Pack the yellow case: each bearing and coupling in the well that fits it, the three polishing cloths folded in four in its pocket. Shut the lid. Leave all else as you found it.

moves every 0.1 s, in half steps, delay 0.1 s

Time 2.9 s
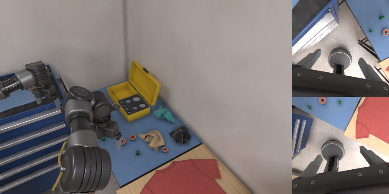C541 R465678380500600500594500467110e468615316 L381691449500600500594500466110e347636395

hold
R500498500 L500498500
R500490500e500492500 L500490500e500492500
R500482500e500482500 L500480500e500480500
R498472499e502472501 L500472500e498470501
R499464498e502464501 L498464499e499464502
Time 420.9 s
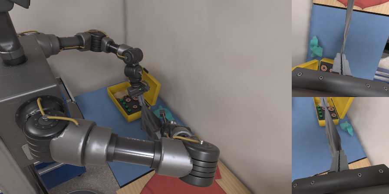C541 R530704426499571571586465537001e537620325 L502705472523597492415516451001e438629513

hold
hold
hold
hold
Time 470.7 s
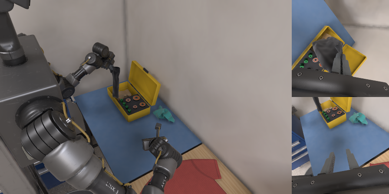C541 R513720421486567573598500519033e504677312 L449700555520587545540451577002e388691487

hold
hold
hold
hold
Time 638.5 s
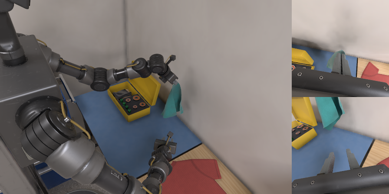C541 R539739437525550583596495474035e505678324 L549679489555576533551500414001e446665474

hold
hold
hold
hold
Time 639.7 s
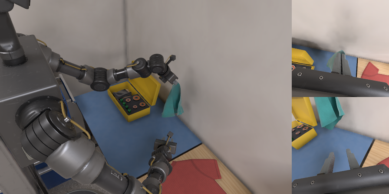C541 R539739437525550583596495474035e505678324 L549679489555576533551500414001e446665474

hold
hold
hold
hold
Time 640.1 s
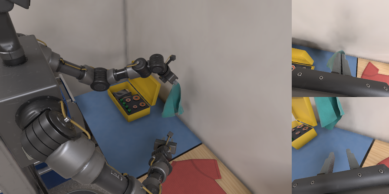C541 R539739437525550583596495474035e505678324 L549679489555576533551500414001e446665474

hold
hold
hold
hold
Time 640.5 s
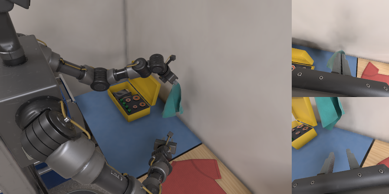C541 R539739437525550583596495474035e505678324 L549679489555576533551500414001e446665474

hold
hold
hold
hold
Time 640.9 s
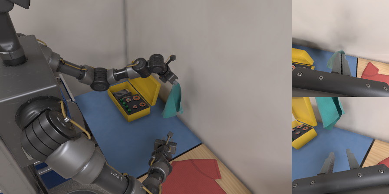C541 R539739437525550583596495474035e505678324 L549679489555576533551500414001e446665474

R497498497502498501500 L490498497502504501500
R491496495504496499500 L481498495506508502500
R486492492506492500500 L473498493508512500500
R482490491509490498500 L467498491508516500500
R482490489509490498500 L463498490508518500500
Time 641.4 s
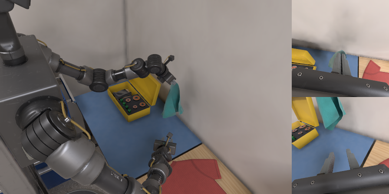C541 R537737436522547585597496477035e505678321 L545678488557575533546503411001e441669475

R480492488511490499497 L461498489510518501500
R482490489511488499500 L461498489510518501500
R480490490511488499500 L461498489510520501500
R482488491511488499500 L462498487510520501500
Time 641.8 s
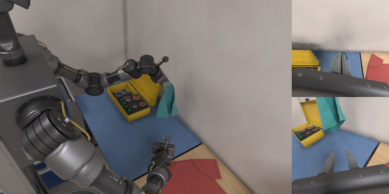C541 R534736434517542589599496483032e505678318 L538678486560574530536509407001e436674475

R480488490510488501500 L462498487512518501500
R481488493508488500500 L461498489512518503500
R480490497508488500500 L461500489510518503500
R482488499510488501500 L462500487510518503500
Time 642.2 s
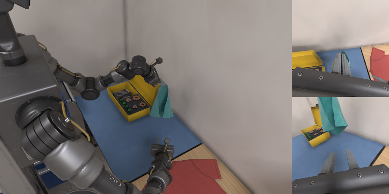C541 R530734432509535593600497491032e504677315 L530677484564572528523517404001e430680472

R482488499510490501500 L462500487510518503500
R482488499510490503500 L461500489512520503500
R481490501510488503500 L463500490512520503500
R483488502510488503500 L464498488510518503500
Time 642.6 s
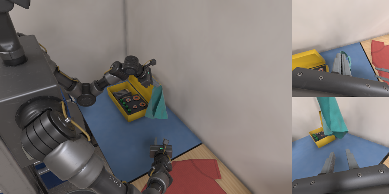C541 R526731432501528596600499500032e505677315 L521677481566571524507525404001e424687463

R483490502510490501500 L466500488510516503500
R489492501 L477500492506512502500e486512477
R494498500502498501500 L490500497e489506503
Le491502516
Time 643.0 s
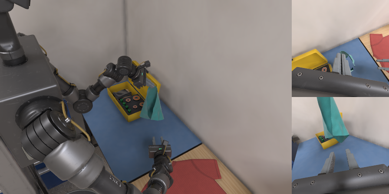C541 R523729432495523597600499505032e504677315 L516677479567571521498530405001e422689457

hold
R498498501502498501500 L494500500504502501500
R491494502506494502500 L481500495506508502500
R487490503508492502500 L474500491508512502500e484512477
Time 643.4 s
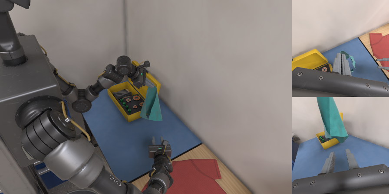C541 R523729432494522597600499506032e505677315 L515677479567571521496532405001e420690458

R487490503506492502500 L474500491508512502500e484512477
R489492501504494501500 L479498494506510502500e487508486
R493496502504496501500 L487500496504508501500e492506485
R496498501 L492500498
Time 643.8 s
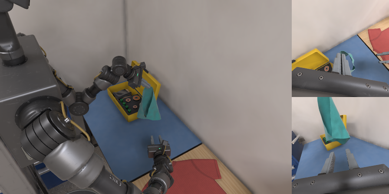C541 R521728432489519598599500511032e505677316 L510677477568571519489535407001e418692455

L496500499
hold
hold
hold
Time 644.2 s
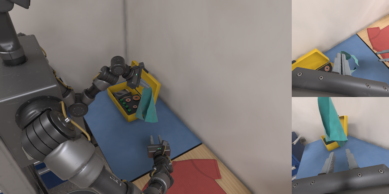C541 R520727432488517598599500512032e505677316 L509677477568571518487536408001e417692454

hold
hold
hold
hold
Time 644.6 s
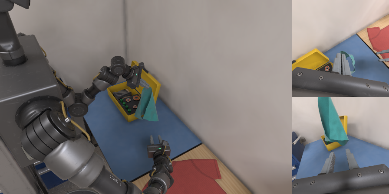C541 R520727432488517598599500512032e505677316 L509677477568571518487536408001e417692454

hold
hold
hold
hold
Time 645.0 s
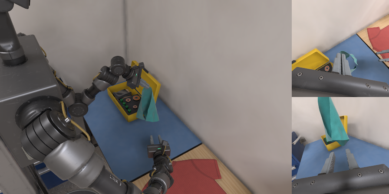C541 R520727432488517598599500512032e505677316 L509677477568571518487536408001e417692454

hold
hold
hold
hold
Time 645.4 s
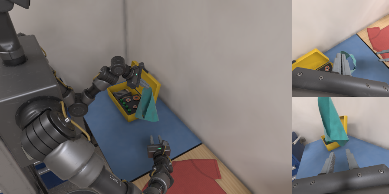C541 R520727432488517598599500512032e505677316 L509677477568571518487536408001e417692454

hold
hold
hold
hold
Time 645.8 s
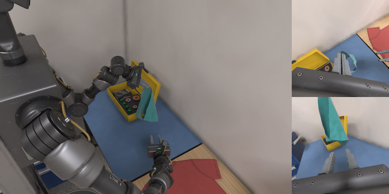C541 R520727432488517598599500512032e505677316 L509677477568571518487536408001e417692454

hold
hold
hold
hold
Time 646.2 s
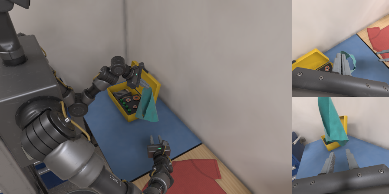C541 R520727432488517598599500512032e505677316 L509677477568571518487536408001e417692454

hold
hold
hold
hold
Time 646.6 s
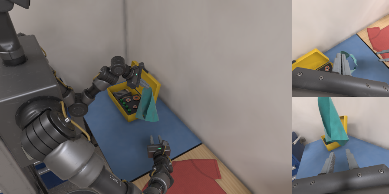C541 R520727432488517598599500512032e505677316 L509677477568571518487536408001e417692454

hold
hold
hold
hold
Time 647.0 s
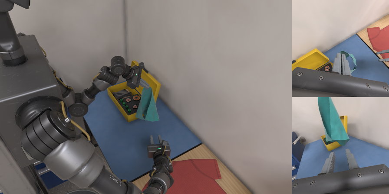C541 R520727432488517598599500512032e505677316 L509677477568571518487536408001e417692454

hold
hold
hold
hold
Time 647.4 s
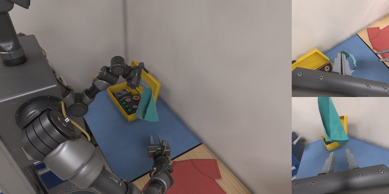C541 R520727432488517598599500512032e505677316 L509677477568571518487536408001e417692454

hold
hold
hold
hold
R487498503502508499497
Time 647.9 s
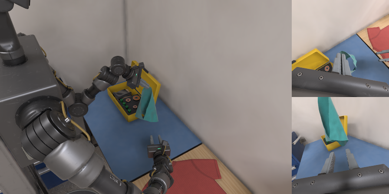C541 R520727432488517598599500512032e505677316 L509677477568571518487536408001e417692454

R476498506507516498496
R464498504509524498500
R461496506508528500500
R459496505508530500500
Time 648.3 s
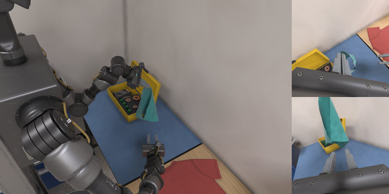C541 R514727433503513599600499497028e496683312 L509677477568571518487536408001e417692454

R461496506509532498500
R462496508509532498500
R464498511509532498497
R468498512509530498500
